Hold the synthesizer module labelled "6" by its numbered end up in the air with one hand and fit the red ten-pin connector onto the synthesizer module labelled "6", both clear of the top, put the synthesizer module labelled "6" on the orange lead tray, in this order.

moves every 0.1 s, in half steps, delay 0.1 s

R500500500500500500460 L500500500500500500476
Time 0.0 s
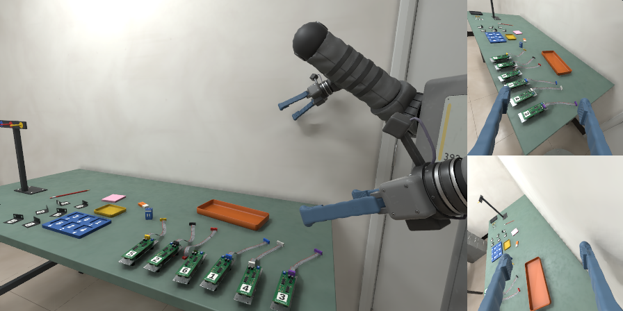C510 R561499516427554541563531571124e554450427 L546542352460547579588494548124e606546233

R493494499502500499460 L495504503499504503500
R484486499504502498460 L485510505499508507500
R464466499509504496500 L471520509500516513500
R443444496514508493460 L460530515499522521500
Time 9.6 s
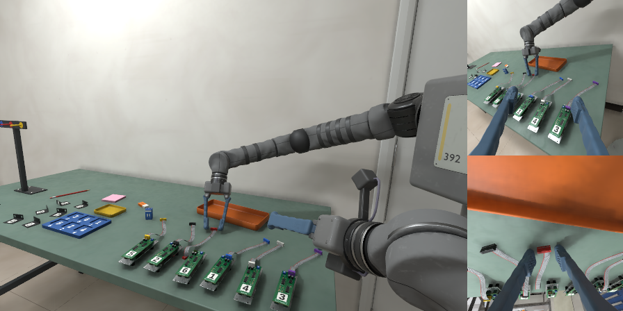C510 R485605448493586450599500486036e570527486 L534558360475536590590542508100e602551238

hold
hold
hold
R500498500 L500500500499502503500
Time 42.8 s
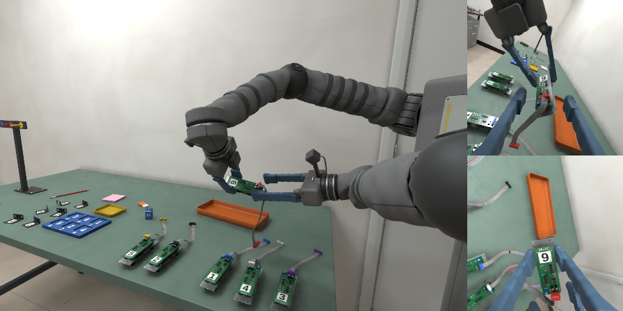C510 R503552418524569568535428560033e542477428 L521551408417518553548472583070e552514296

L502504504466494530500
L504504505467494529500
L502504504466494532500
L502504504468492531500
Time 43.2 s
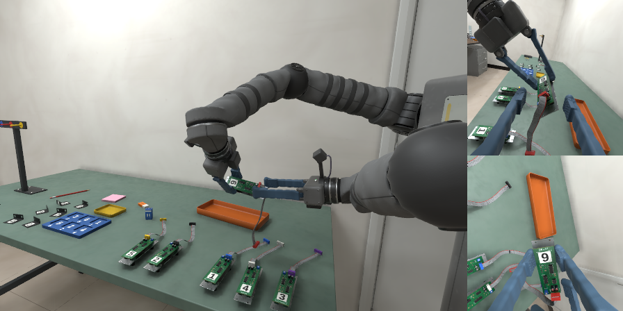C510 R503552418524569568535428560033e542477428 L521551409413512547547498588070e551514303

L503504505466492532500
L500504504466492532500e503502543
L501504506466494530500
L498504505466494530500
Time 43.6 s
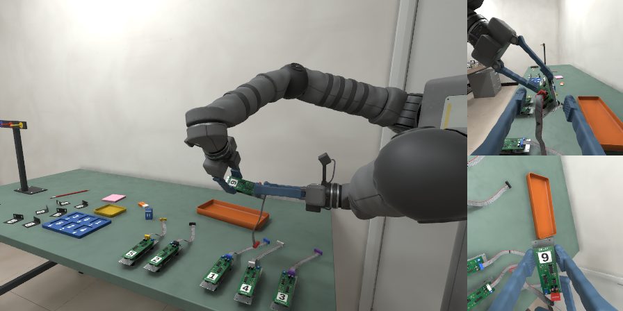C510 R503552418524569568535428560033e542477428 L521552410409504542542524588070e552515310

L498502505467494529500
L498502505468494531500
L499502507468494531500
L499504507466494532500e509522524
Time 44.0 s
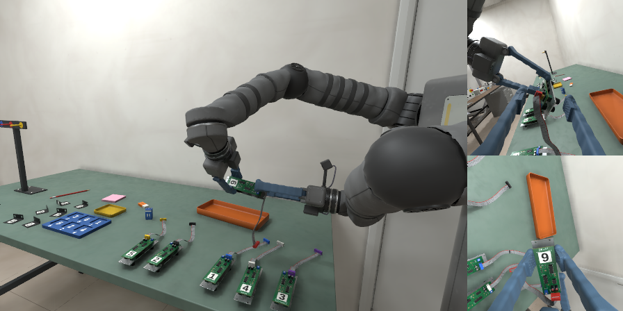C510 R503552418524569568535428560033e542477428 L521553411408496539532548582070e553515317

L499504507469494528500e509530514
L498504505474494524500e508536503
L497502504484496517500e506528499
L499500503491498509500e503518496
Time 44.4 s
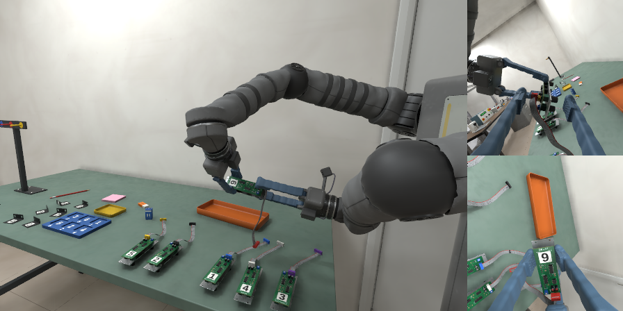C510 R503552418524569568535428560033e542477428 L521553412408487537520566573070e554519320

hold
hold
hold
L500500500500500500460
L500500500500500500460
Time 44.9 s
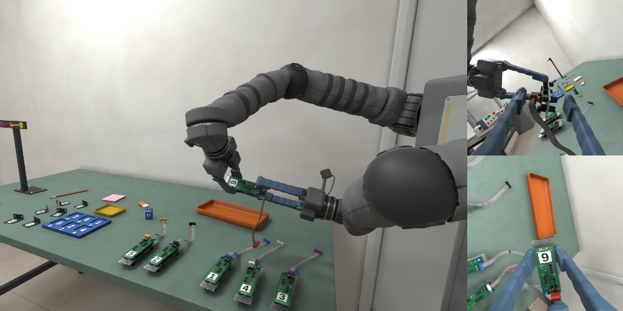C510 R503552418524569568535428560033e542477428 L521553412408486537518568571070e555522320

L500500500500500500460
L500500500500500500460
L502502499500500500460
L499500498500500500460
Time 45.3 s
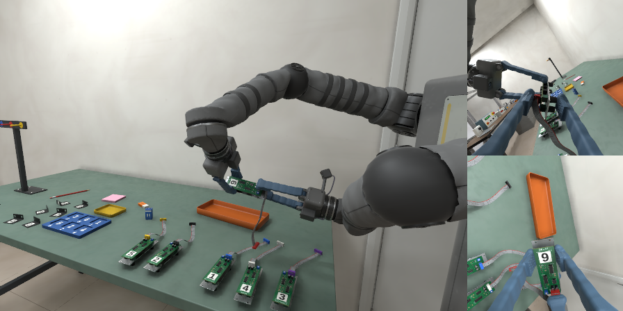C510 R503552418524569568535428560033e542477428 L521553412408486537518568571041e555522320

hold
hold
hold
hold
